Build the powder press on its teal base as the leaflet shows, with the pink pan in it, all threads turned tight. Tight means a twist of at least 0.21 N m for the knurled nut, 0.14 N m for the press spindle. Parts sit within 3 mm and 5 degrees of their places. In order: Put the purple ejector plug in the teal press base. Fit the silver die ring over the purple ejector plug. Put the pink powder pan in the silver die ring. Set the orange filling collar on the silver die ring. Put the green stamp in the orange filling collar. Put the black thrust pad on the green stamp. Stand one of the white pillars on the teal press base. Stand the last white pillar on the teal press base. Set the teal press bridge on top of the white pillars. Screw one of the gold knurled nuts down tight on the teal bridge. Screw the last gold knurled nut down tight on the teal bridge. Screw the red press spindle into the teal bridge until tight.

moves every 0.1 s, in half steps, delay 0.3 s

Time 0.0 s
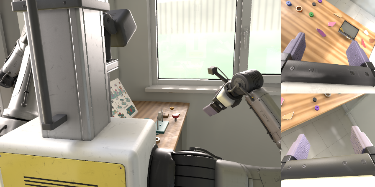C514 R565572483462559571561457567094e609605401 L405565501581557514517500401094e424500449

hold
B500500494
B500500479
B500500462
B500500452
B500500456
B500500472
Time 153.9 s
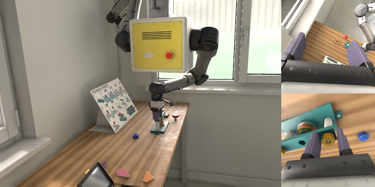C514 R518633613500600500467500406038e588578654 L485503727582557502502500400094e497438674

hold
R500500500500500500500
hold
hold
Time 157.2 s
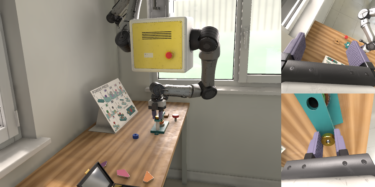C514 R518633613500600500586500449028e596595633 L486503727582557502502500400094e497438674

hold
hold
R500500500500500500511
hold
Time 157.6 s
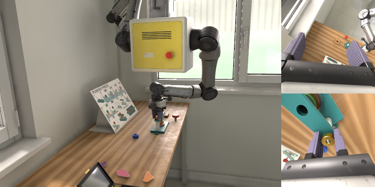C514 R518633613500600500573500432027e597597631 L485503727582557502502500400094e497438674

hold
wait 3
R503490503
R506472508500498500500
R519464523500480500503
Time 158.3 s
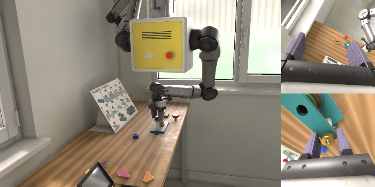C514 R518633613500600500573500432038e597597631 L485503727582557502502500400094e497438674

R533474545500452500500
R544488558500426500507
R546496558500412500500e542418584
R541498553500406500509
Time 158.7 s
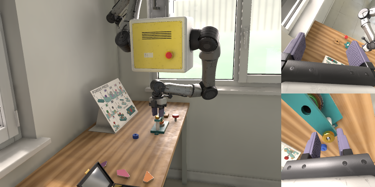C514 R519629615500600500577500436038e598595633 L485503727582557502502500400094e497438674

R540500555500404500500
R540504555500404500504
R541508553500404500500e524410553
R539508552500404500504e519410550
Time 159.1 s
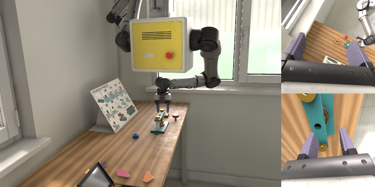C514 R528627626500600500599500489049e607579649 L485503727582557502502500400094e497438674

R539508552500404500500e515412543
R539512552500404500504e510420535
R539516552500404500500e505422532
R539522552500404500504e513448515
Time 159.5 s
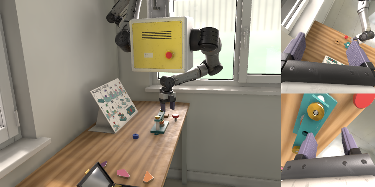C514 R536628637500600500584500554057e612561661 L485503727582557502502500400094e497438674

R541530553500404500500e535488492
R536538546500422500500e545524474
R527546533500454500500e537544468
R514538520500480500500e521538474
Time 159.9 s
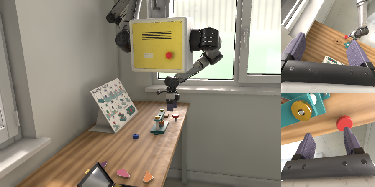C514 R545631648500600500531500595065e614546667 L485503727582557502502500400094e497438674

R506522508
R501506502
hold
hold
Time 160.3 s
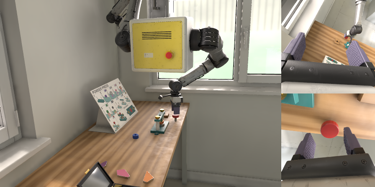C514 R550640655500600500494500600065e621553661 L485503727582557502502500400094e497438674

R498512501500500500493
R498526501500500500490
R498534501
R500530500
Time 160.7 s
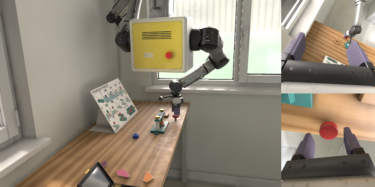C514 R551641655500600500493500600065e621553661 L485503727582557502502500400094e497438674

R500520500
hold
hold
R500500500500500500478
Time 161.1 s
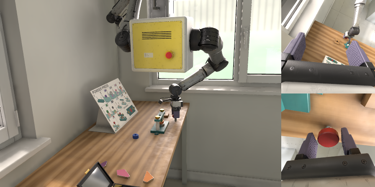C514 R550647656500600500493500600055e620557660 L485503727582557502502500400094e497438674

hold
hold
hold
hold
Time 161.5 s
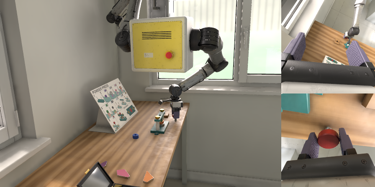C514 R550647656500600500493500600044e619558659 L485503727582557502502500400094e497438674

hold
R500468500500492500500
R498438500500480500500
R496424499500452500500
R494432492500424500500e494440527
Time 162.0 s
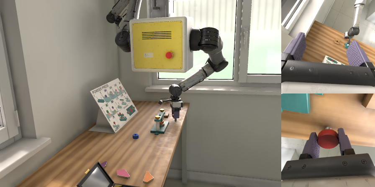C514 R550647656500600500493500600043e619558659 L485503727582557502502500400094e497438674

R490442489500408500500e485442527
R487450487498404500500
R483456486498404500500
R478458480500404500500
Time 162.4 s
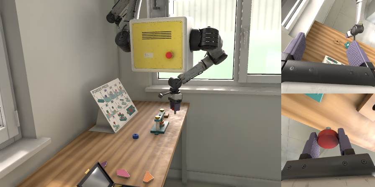C514 R549633655500600500455500589043e620547664 L485503727582557502502500400094e497438674

R477462476500404500500
R474466473500404500500e454458520
R470472472500406500500e460484511
R469478468500406500500e470506505
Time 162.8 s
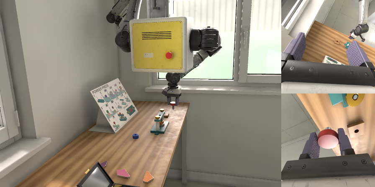C514 R546624651500600500408500540043e612534670 L485503727582557502502500400094e497438674

R465482467498406500500e477526501
R465486467498406500500e478538497
R463490465500404500500e482546496
R463494465500404502500e477550492
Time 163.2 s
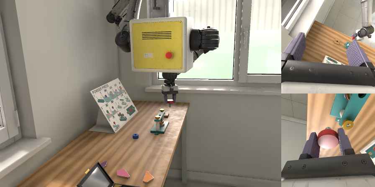C514 R539618645500600500403500474043e604529674 L485503727582557502502500400094e497438674

R463498465500404500500e478556491
R463500465500406500500e479564487
R462508462500408500500e471564485
R461518464500416500500e462556485
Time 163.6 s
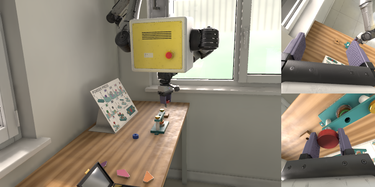C514 R532616638500600500441500419043e600538673 L485503727582557502502500400094e497438674

R470532472500442500500e463540489
R481542483500470502500
R494530492
R499512498
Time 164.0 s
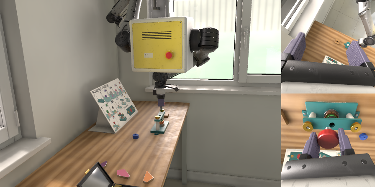C514 R524619631500600500499500400043e593550670 L485503727582557502502500400094e497438674

R500500500500500500500
hold
hold
hold
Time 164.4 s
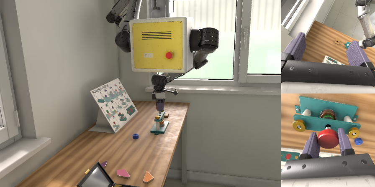C514 R522624629500600500506500400043e590554669 L485503727582557502502500400094e497438674

R500502500
R500506502
R500510502
R500512502
R500510500
R500506500
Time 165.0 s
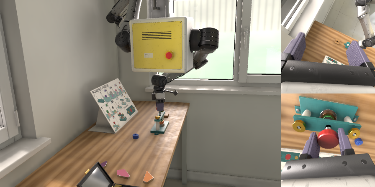C514 R522625629500600500506500400043e590554669 L485503727582557502502500400094e497438674

hold
hold
R500502502502546499500e535560467
R500504502500594498500
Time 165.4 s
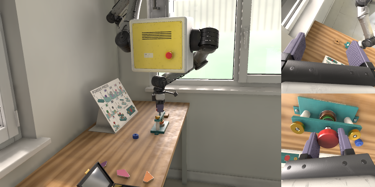C514 R522626629500600500507500400043e590555668 L485503727582557502502500400094e497438674

R500504500500620500500e547594439
R500504502500622500500
R500504502500622500500e527564447
R500504502500622500500
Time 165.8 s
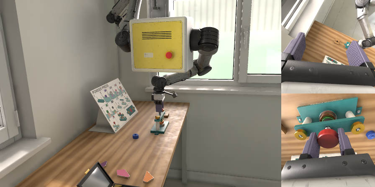C514 R522626629500600500466500406043e595564663 L485503727582557502502500400094e497438674

R500504502500622500500
R500504502502624500500e517570430
R500504502500624500500e510558439
R500504502500622500500e505528468
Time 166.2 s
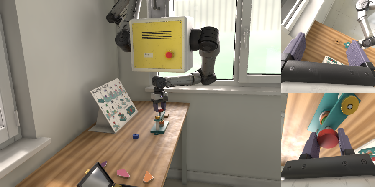C514 R522626629500600500407500463043e600578652 L485503727582557502502500400094e497438674

R500504502500622500500e503508488
R500504502500622500500e501502496
R500504502500622500500e501504494
R500504502500622500500e500502498
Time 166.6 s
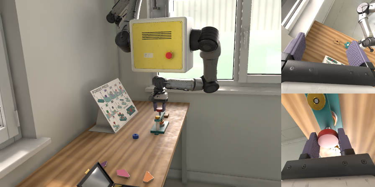C514 R522626629500600500411500546043e603588642 L485503727582557502502500400094e497438674

R500504502500622500500e501496504
R500504502500622500500e500500500
R500504500500622500500e500500500
R500504500500622500500e501504496
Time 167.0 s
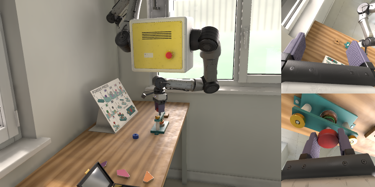C514 R522627629500600500477500597043e603588641 L486503727582557502502500400094e497438674

R500504500500622500500e500500498
R500504500500622500500e501504494
R500504500500620500500e500502498
R500504500500622500500e500498502
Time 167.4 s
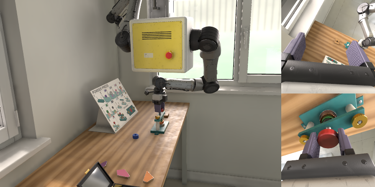C514 R522627629500600500558500581043e603588641 L485503727582557502502500400094e497438674

R500504500500622500500e500500500
R500504500500622500500e500502498
R500504500500622500500e501506494
R500504500500618500500e500512484
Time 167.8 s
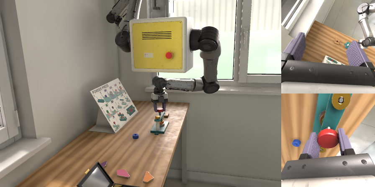C514 R522627629500600500600500510043e603589641 L485503727582557502502500400094e497438674

R500504500500594500500
R500504500500566500511
R500504500500534500500
hold
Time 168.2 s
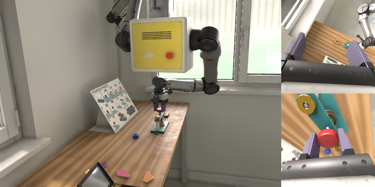C514 R522627629500600500575500433043e603590639 L485503727582557502502500400094e497438674

hold
R500500502500494500500
R500500502500454500500
R500500500500410500500e497450565
